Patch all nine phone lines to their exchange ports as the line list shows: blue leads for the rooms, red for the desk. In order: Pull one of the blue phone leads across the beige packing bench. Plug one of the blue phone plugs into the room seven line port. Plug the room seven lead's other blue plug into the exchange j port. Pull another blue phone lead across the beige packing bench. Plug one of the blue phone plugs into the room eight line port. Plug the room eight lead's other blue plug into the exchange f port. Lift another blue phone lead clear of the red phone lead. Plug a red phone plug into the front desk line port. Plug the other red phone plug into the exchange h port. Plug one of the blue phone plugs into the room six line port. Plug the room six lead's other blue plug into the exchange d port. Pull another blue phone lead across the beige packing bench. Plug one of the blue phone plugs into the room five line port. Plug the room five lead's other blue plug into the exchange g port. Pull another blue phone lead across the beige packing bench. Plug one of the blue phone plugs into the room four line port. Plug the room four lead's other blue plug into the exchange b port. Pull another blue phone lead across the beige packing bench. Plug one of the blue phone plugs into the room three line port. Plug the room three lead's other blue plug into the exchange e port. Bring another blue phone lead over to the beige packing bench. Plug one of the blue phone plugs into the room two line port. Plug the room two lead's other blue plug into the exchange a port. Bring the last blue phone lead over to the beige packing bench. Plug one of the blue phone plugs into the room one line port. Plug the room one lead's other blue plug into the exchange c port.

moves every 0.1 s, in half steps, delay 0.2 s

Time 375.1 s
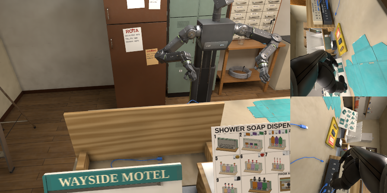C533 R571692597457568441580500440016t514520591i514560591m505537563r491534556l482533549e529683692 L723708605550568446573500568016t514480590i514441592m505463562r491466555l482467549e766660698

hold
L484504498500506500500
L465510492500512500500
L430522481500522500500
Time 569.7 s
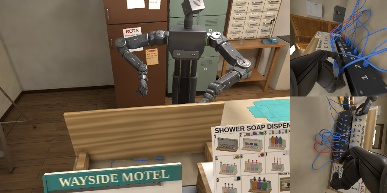C533 R481708576442568455562500421016t514519591i514559591m505536562r492534556l482533550e448646666 L572705505493577436599514506004t514474591i520452592m506463553r491464546l482465542e655660580

L503498492t503487494i501512493
L503500490t502485493i501514491
L503500490t502482491i501516489
L502500500500500500500t501480489i505518487
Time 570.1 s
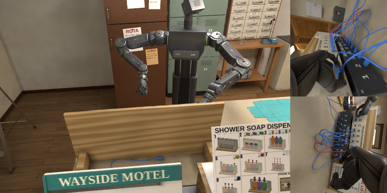C533 R481708576442568455562500421016t514519591i514559591m505536562r492534556l482533550e448646666 L572705505493577437599514506005t517474591i516451592m506463553r491464547l482465542e654660579

L504500502t500479488i504519486
hold
Li505519486
hold
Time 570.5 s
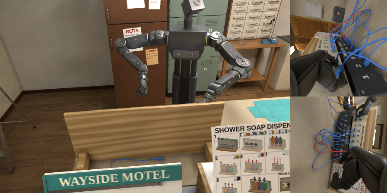C533 R481708575442568455562500421016t514519591i514559591m505536562r492534556l482533550e448646666 L572705504493577437599514506004t519474591i515451592m506463553r491464547l482465542e654660579

hold
Lt498481489
Lt497486493i503515491m500499499
Lt497490495i503512493
